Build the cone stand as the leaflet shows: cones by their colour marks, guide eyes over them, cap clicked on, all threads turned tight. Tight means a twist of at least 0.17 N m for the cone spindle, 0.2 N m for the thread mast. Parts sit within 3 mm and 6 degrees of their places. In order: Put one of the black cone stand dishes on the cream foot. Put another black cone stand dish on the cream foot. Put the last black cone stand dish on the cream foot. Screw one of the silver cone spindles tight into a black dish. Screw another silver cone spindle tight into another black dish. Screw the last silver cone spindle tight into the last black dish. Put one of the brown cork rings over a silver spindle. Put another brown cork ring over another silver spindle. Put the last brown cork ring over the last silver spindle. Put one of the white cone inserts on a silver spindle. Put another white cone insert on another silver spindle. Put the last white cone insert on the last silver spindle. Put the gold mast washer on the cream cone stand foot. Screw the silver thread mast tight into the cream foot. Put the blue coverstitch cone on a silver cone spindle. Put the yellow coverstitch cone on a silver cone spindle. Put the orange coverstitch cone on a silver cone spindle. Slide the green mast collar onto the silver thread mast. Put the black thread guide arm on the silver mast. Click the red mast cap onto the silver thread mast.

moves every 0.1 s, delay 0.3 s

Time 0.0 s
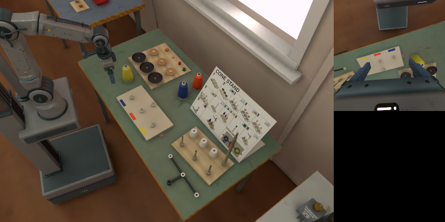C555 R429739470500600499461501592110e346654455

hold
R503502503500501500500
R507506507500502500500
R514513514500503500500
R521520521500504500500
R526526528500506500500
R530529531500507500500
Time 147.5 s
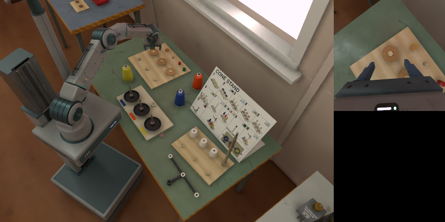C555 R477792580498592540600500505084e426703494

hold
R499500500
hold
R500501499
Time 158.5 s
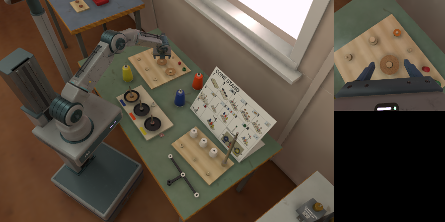C555 R492798563498590544600500504084e438699486

R499516498
R500518498
R501517499
R500512500
R499506500
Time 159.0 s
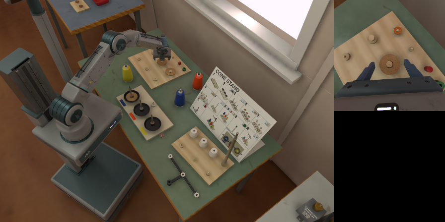C555 R492801563498590544600500504084e439701486

R500501500
hold
R500500499500501500477
hold
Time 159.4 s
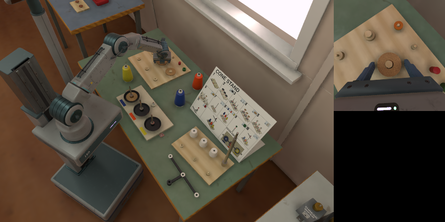C555 R492807563498590544600500505084e440704487

hold
hold
hold
R500499500500500500493
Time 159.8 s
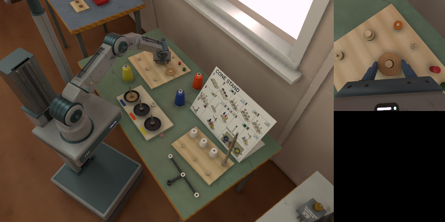C555 R492807563499590544600500504065e440704487

R500499500500500500504
R500500500
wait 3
R500492499
R500484498
R500478489
R500478478
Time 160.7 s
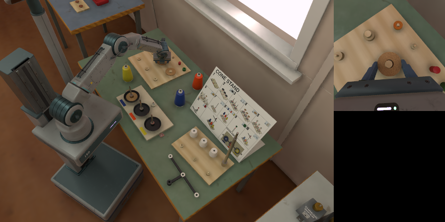C555 R492807563498590544600500504066e440704487

R502478463e500465481
R501481452e502463476
R500484446e504463471
R499486445e504466469
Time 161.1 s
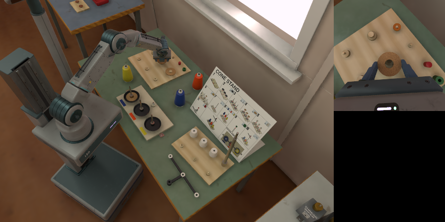C555 R492799558499590544600500503066e439696484

R496486446e502468469
R493486446500499500500e500469468
R490486446
R489487446
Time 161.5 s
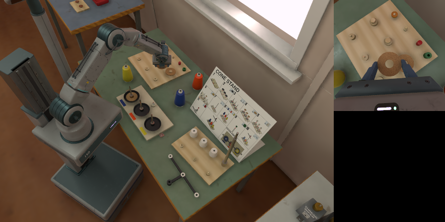C555 R493792537499590544600500503066e440680472

R487487447
R485486447
R483486448
R481486449
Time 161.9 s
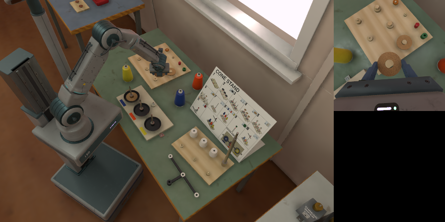C555 R489786514499589545600499504066e440667458

R478487450
R476487450499500500500
R474488452e477480475
R473489454e476483477
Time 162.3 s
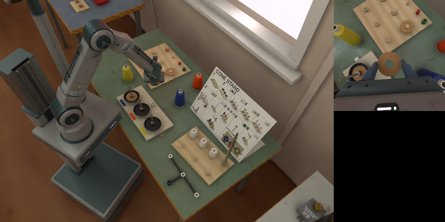C555 R482780492498589545600500504066e435657443

R475494459
R479499466
R486506477
R493509488
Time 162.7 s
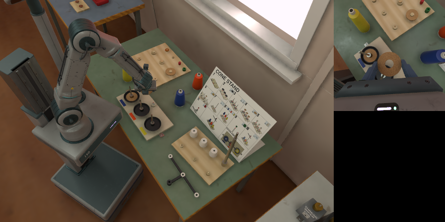C555 R471775472499590544600500504066e426648432

R497508495
hold
hold
hold
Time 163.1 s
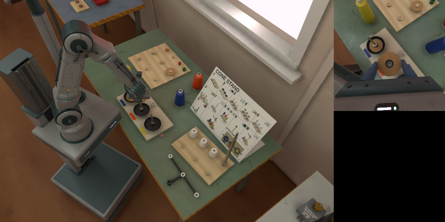C555 R464776461498590544600500504066e424646427

R500506500
R499515499
R499526499
R500533500
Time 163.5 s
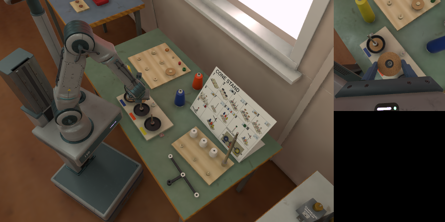C555 R464777461498590544600500504066e424647427

R500535500
R500532499
R500524499e524517507
R500517500e515512507
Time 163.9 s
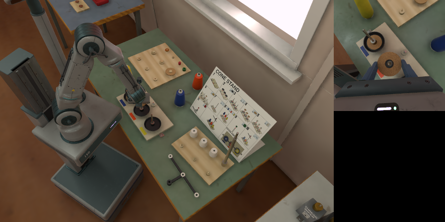C555 R464787461498590544600500504066e434652429

R500509500
hold
hold
hold
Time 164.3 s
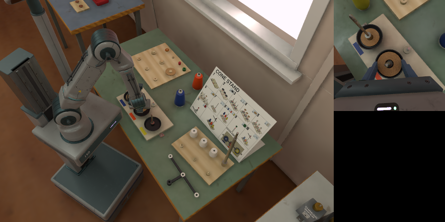C555 R464798461498590544600501504066e445659432

hold
R499501500
R499502500
R499503500
R500504500
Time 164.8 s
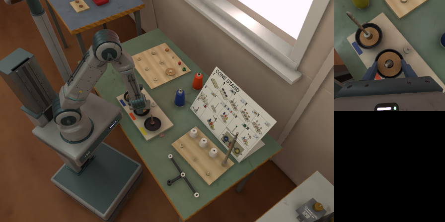C555 R464799461498590544600500504066e446660432

R500505500
R500504500
R500502500
hold
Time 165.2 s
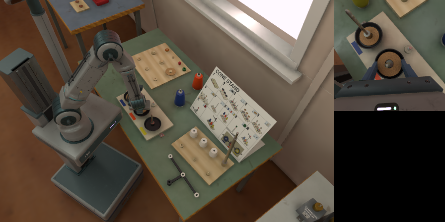C555 R463800461498590544600500504066e447661433

hold
R500500500500500500510
hold
hold
hold
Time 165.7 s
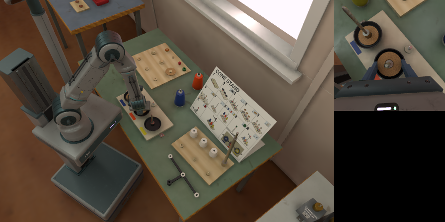C555 R463801461498590544600500504066e448662433

R500496499
R500488499
R500479505
R501471515
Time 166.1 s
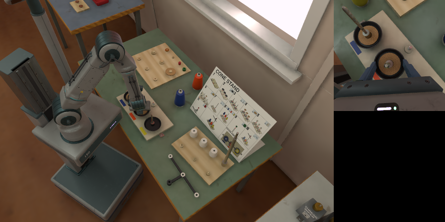C555 R463801461498590544600500504076e448662433

R504473530
R506483544
R509492553
R512495555
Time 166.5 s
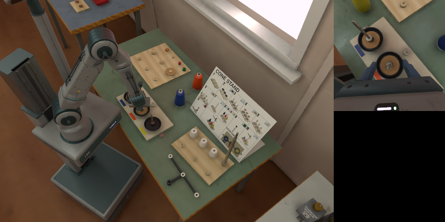C555 R464791465498590544600500504076e437654432

R515495555
R519496553e499512531
R522497551501500500509e500514532
R525496550
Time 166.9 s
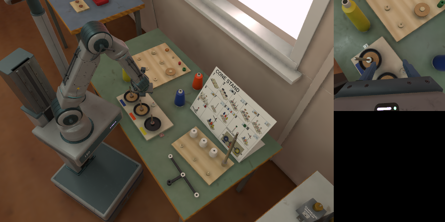C555 R468788484498590544600500504076e436656440

R528496548
R531496547
R533496545
R536496543
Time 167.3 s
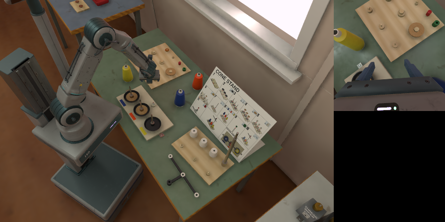C555 R477787506498590544600500504084e436661453

R539499540
R540504537
R536514530
R526524521
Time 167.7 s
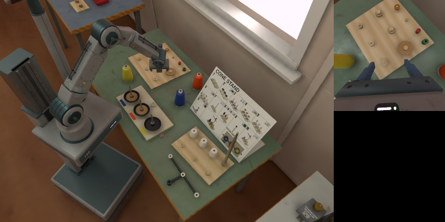C555 R491785525498590544600500504085e438672465

R515528512
R507524505501501500500
R503515501
hold
